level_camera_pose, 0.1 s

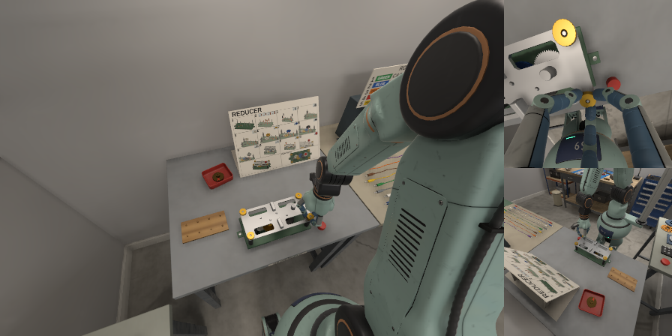R 209 631 319, 0 100 0, 88 0 -47, 19, tips 0 -18 146, 15 8 146, -12 12 146. Base. Camera 715, 0 76 65, 100 0 0
R552658330500600500588500453019t500500500i500500500m500500500 B500500500

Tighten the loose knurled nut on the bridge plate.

R552658330500600500588500452004t500507497i491498496m506491496
